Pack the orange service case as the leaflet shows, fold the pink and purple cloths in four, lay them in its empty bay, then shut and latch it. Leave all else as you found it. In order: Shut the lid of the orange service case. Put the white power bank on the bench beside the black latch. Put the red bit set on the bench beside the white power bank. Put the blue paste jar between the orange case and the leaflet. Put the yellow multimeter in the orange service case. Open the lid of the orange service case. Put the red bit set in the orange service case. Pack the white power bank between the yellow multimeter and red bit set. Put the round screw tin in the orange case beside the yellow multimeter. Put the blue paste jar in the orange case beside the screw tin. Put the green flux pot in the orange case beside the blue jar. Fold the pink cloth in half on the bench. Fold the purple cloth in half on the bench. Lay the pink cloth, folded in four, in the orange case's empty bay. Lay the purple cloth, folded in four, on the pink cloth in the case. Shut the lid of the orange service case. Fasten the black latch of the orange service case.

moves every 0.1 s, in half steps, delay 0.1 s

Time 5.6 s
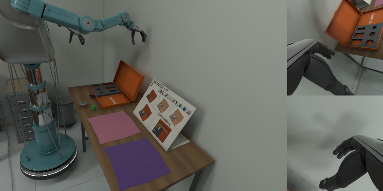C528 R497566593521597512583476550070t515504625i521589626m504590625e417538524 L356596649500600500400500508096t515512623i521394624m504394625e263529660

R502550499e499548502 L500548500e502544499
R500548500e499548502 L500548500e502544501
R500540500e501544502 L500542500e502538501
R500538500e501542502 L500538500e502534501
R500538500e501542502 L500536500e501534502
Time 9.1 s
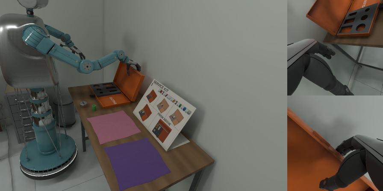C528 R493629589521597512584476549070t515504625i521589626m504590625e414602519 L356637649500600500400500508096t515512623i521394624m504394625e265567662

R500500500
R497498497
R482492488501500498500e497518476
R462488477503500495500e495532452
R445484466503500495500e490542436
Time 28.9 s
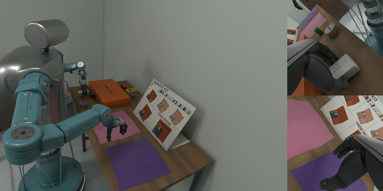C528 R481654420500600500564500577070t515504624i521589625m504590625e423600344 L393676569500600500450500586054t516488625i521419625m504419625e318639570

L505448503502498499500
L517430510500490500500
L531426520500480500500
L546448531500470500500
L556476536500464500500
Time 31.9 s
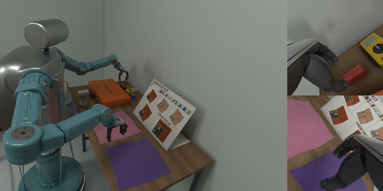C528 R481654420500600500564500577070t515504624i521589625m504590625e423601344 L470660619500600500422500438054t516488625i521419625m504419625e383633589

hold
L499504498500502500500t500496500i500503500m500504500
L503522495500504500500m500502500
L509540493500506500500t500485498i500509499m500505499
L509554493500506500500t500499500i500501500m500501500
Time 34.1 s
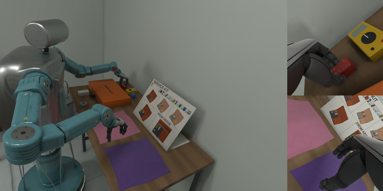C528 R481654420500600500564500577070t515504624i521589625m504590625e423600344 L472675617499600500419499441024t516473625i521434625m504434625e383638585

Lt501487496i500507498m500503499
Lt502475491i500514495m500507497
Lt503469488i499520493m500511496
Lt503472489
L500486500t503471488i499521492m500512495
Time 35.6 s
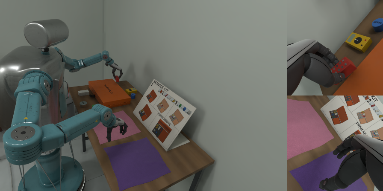C528 R481654420500600500564500577070t515504624i521589625m504590625e423600344 L453653610500600500404500473020t516469624i521435625m504435625e362630594

L431500476500538500500
L431500476498538501500
L431500478498536501500
L429500479499536502500
L429502479501538502500
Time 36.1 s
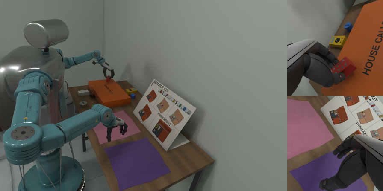C528 R481654420500600500564500577070t515504624i521589625m504590625e423600344 L436653605501600500400501504020t516469624i521435625m504435625e348628594

L431502476500538500500
L431502478498538501500
L429502479499536502500
L429502479499536502500
L429502477499538502500
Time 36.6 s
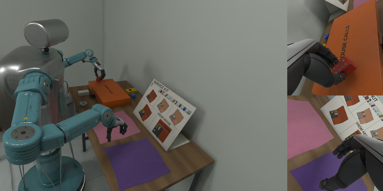C528 R481654420500600500564500577070t515504624i521589625m504590625e423600344 L418653599500600500407500537020t516469624i521435625m504435625e336632588

L429502477500538500500
L429500479500536500500t502471488m500512495
L431500478499536502500
L431502478499538502500e461486486
L429502477498538501500e447470488
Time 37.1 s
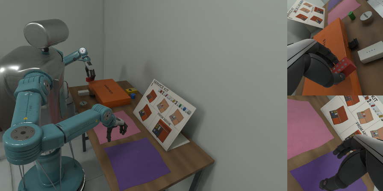C528 R481654420500600500564500577070t515504624i521589625m504590625e423600344 L399653593500600501425500566020t516469624i521435625m504435625e328635582

L429508477500536500500e444462487
L431516478501536502500e448462484
L448540484499528502500e456466483
L471572492499516502500e470486482
L489584497e487506483
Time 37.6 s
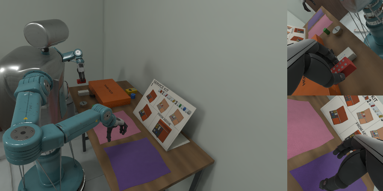C528 R481654420500600500564500577070t515504624i521589625m504590625e423600344 L383660587500600500448500585020t516469624i521435625m504435625e314626578

L498574499500502500500e496514487
L500554500
L500536500
L500520500
hold
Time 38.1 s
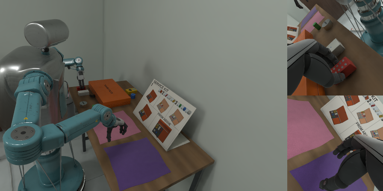C528 R481654420500600500564500577070t515504624i521589625m504590625e423601344 L382675587500600500450500586020t516469624i521435625m504435625e313629575

L500502500
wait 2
Le503508495
Le509524489
Le512534484
Lt500482494i500512496m500507497e513530486
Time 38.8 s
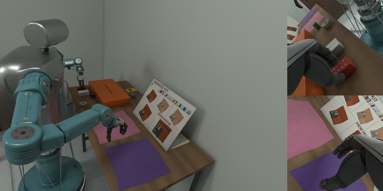C528 R481654420500600500564500577070t515504624i521589625m504590625e423600344 L382675587500600500450500586020t516470624i521435625m504435625e314631573

L500504500t500497500i500502500m500501500
L500506500t500501500i500499500m500499500
Lt500501500i500498500m500498500
L501504502t500501500i500498500m500498500
Lt500502500i500497500m500497500
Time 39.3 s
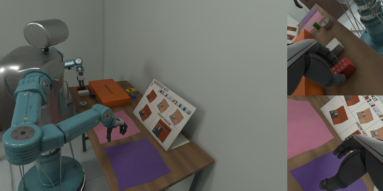C528 R481654420500600500564500577070t515504624i521589625m504590625e423601344 L382676587500600500449500586025t516472624i521433625m504433625e315635572

Lt500508500i500492500m500493500
Lt500513500i500487500m500488500
Lt500517500i500484500m500484500
Lt500513500
L500490500t500508500
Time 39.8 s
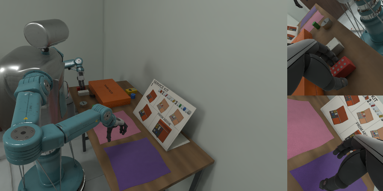C528 R481654420500600500564500577070t515504624i521589625m504590625e423600344 L382676587500600500449500586050t515485625i521419625m504420625e315635572

L500466500e504504501
L508442500e511504509
L526424497500498500500e521490529
L553428495500496500500
L581456493500494500500
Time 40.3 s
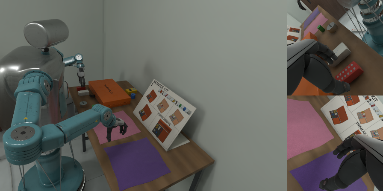C528 R481654420500600500564500577070t515504624i521589625m504590625e423601344 L384665587500600500449500586063t515492625i521414625m504414625e318634575

L602484492500494500500
L610496492500494500500
L610500492499492498500
L610502492499492498500
L610502492499492498500
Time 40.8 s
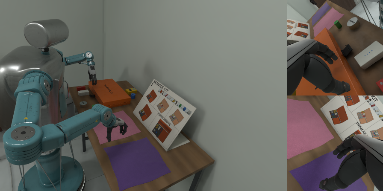C528 R481654420500600500564500577070t515504624i521589625m504590625e423601344 L410659585499600500444499583064t515492625i521414625m504414625e334627590

L604502493499492498500
L598502495499492498500
L600502494499494498500
L610502492499494498500
L614502490501492498500
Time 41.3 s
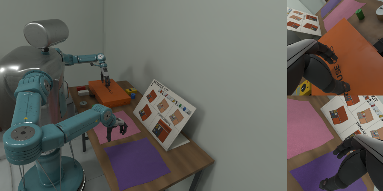C528 R481654420500600500564500577070t515504624i521589625m504590625e423601344 L437659583499600500439499579064t515492625i521414625m504414625e356622598

L612500491501492498500
L611500489501494498500
L611500489501494498500
L612502491501492498500
L610502492500492500500
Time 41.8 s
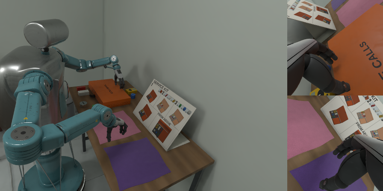C528 R481654420500600500564500577070t515504624i521589625m504590625e423601344 L467659580499600500434500575064t515492625i521414625m504414625e386628591

L610502492500492500500
L608502492501494498500
L590502493501494498500
L563502495
L532502497
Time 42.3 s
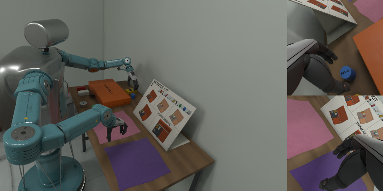C528 R481654420500600500564500577070t515504624i521589625m504590625e423601344 L495659578499600499429500571064t515492625i521414625m504414625e414618577

hold
hold
hold
hold
hold
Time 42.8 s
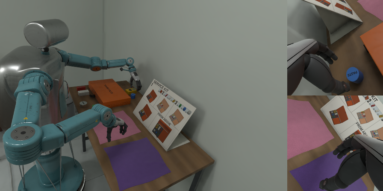C528 R481654420500600500564500577070t515504624i521589625m504590625e423601344 L499659578500600500429500570064t515492625i521414625m504414625e418614574

L495518495t500497500i500502500m500501500
L491538490t500490499i500507500m500503500
L491554490t500497500i500502500m500501500
L493558491t500490499i500507500m500504500
L496552493t500504500i500499500m500501500
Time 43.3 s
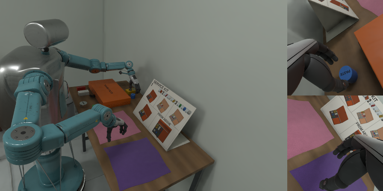C528 R481654420500600500564500577070t515504624i521589625m504590625e423600344 L497668576500600500429500570055t515487624i521418625m504416625e416619574

L499540498t500504500
L500522500
hold
L500500500i500499500
hold
L500500500t500497500i500503500m500503500
Lt500494500i500505500m500505500
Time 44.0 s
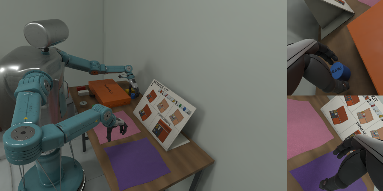C528 R481654420500600500564500577070t515504624i521589625m504590625e423600344 L497675576500600500429500570058t515489624i521417625m504417625e416622572

Li500505500
Lt500495500i500505500m500505500
Lt500496500i500505500m500505500
Lt500496500i500505500m500505500
Lt500497500i500505500m500505500
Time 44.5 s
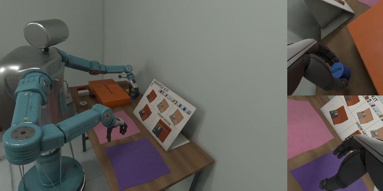C528 R481654420500600500564500577070t515504624i521589625m504590625e423600344 L497675576500600500429500570044t515483624i521424625m504424625e416622572

Lt500496500i500505500m500505500
Lt500496500i500505500m500505500
Lt500501500i501500500m500502500
Lt500489498i500506499m500503499
Lt501476494i499514496m501506498
L500496500t503467489i499520493m501510496
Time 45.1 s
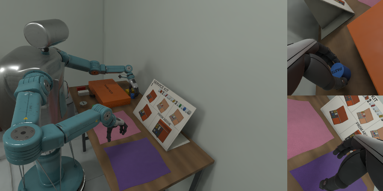C528 R481654420500600500564500577070t515504624i521589625m504590625e423601344 L497675576500600500429500570035t516480624i521430625m504430625e416622572

L500476500t503469490i499519494
L500452500t503469490i499521494m500512496
L499422498
L499406488
L494420458
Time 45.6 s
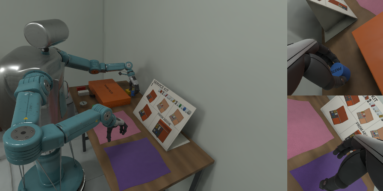C528 R481654420500600500564500577070t515504624i521589625m504590625e423601344 L497665576500600500429500570032t515477624i521431625m504430625e415620574

L489448426
L487476404
L487492396e488532493
L486500394e493528490
L484502394
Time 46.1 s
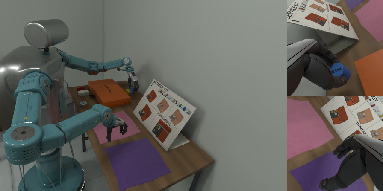C528 R481654420500600500564500577070t515504624i521589625m504590625e423601344 L494653556500600500429500570032t515478624i521431625m503430625e412625575

L486508394
L487524404
L492554436
L497580474
L498582494
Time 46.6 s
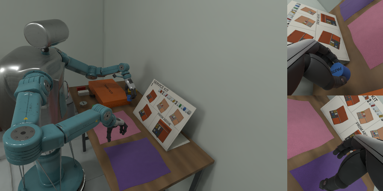C528 R481654420500600500564500577070t515504624i521589625m504590625e423600344 L491658531500600500429500570032t515478624i521431625m503430625e411633569

L500566500
L500546500
L500532500
L500516500
L500504500
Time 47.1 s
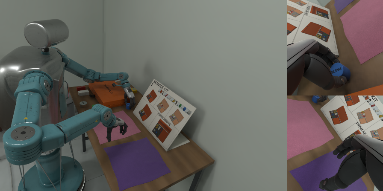C528 R481654420500600500564500577070t515504624i521589625m504590625e423600344 L491674531500600500429500570032t515478624i521431625m503430625e408639567

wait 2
L500504500t501483496i500510497m501506498
Lt500501500i500501500m500501500
Li500499500m500499500
Lt500501500i500498500m500498500
Lt500501500i500498500m500498500
Lt500502500i500497500m500497500
Lt500507500i500492500m500492500
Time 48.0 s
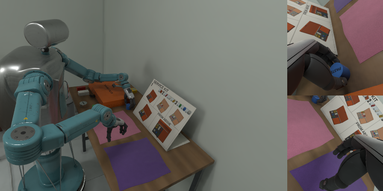C528 R481654420500600500564500577070t515504624i521589625m504590625e423601344 L491675531500600500429500570037t515480624i521429625m504428625e408639567

Lt500511500i500487500m500487500
Lt500515500i500484500m500484500
L500494500t500515500i500484500m501485500
L500474500t500510500
L501450504
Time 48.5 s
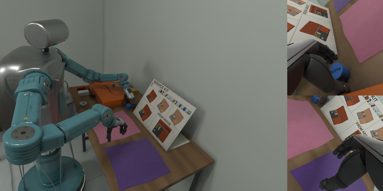C528 R481654420500600500564500577070t515504624i521589625m504590625e423601344 L491675531500600500429500570071t515496625i522410626m504410625e408639567

L501430525501502498500
L502426549503504497500
L502450580505506495500
L501482599505506495500
L502498608505508495500
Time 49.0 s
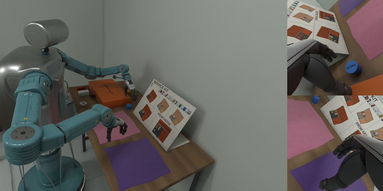C528 R481654420500600500564500577070t515504624i521589625m504590625e423600344 L491660540503600502431501572080t515500625i522406626m504406625e409632572

L504502609506508492500
L504502609506508492500
L502504610507508494500
L504502609509508493500
L504504609508508491500
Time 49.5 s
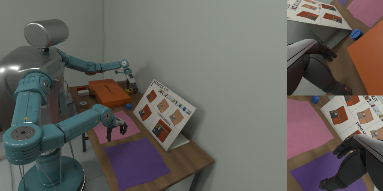C528 R481654420500600500564500577070t515504624i521589625m504590625e423600344 L492660570509599506436501577080t515501625i522406626m504406625e406626579

L504502609506508492500
L505502605507508494500
L503502584507506494500
L502502560507504496500
L501502531
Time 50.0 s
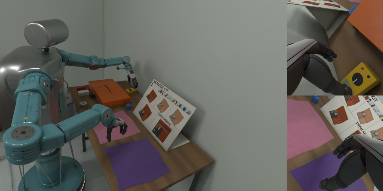C528 R481654420500600500564500577070t515504624i521589625m504590625e423600344 L493661597516598510442501581080t515501625i522406626m504406625e413613580

hold
hold
hold
hold
hold
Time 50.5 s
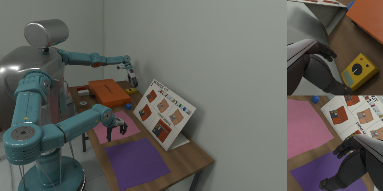C528 R481654420500600500564500577070t515504624i521589625m504590625e423601344 L494661601517598512443500582080t515501625i522406626m504406625e416608578

L495518497
L490538494501502498500t500492501i499505501m500503500
L488554493t500499500i500502500m500502500
L490558494t500494500i500503500m500502500
L495552495t501483500i500510500m500506500
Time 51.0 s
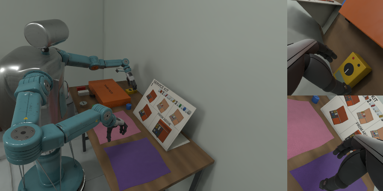C528 R481654420500600500564500577070t515504624i521589625m504590625e423601344 L492670600518598513443500582074t515497625i521408626m504408625e413615579

L497540497t500501500i500499500m500501500
L500522500i500497499
Lt499510499i500495499
Lt500504499
L500500500
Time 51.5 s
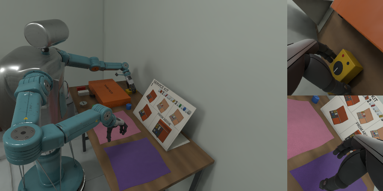C528 R481654420500600500564500577070t515504624i521589625m504590625e423600344 L491677600518598513443500582074t515497625i521409625m504409625e414616577

R499500504t500502500i500498500m500497500 Lt500499500i500504500m500503500
R493500521505500496500t500505500i500495500m500495500 Lt500495500i500506500m500505500
R487502541510500491500 Li500506500
R481504564515500487500t500504500m500499500 Lt500496500i500506500m500505500
R480506585520500484500t501514499i500492499m500495499 Lt500496500i500506500m500505500
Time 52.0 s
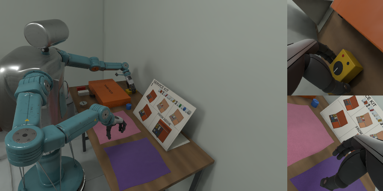C528 R480654426504600504563494577062t515508624i521585625m504585625e423603344 L491677600518598513443500582065t515494624i521415625m504413625e414616577

R484506596524500481500t500502500i500498500m500499500 Lt500496500i500505500m500505500
R486506598524500481500t500497500i500501500 Lt500496500i500505500m500505500
R490504596524498481500 Lt500496500i500499500m500505500
R490506596522498483500t500497500i500502500 Lt500496500i500499500m500505500
R484506598522500483500t500499500 Lt499500500i500501500m499500500
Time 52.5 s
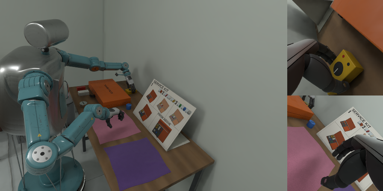C528 R476655452520595525560468573059t515510624i521583625m504584625e426627354 L491677600518598513443500582054t515489624i521420625m505421625e414616577

R477506596522500481500 Lt500488499i500509499m500504499
R466506591520500482500 Lt501475496i500516498m500508498
R456506587520500482500 Lt503466493i499521496m500512497
R447506584522500481500
R445506576522500483500 Lt503466492i499522495m500513497
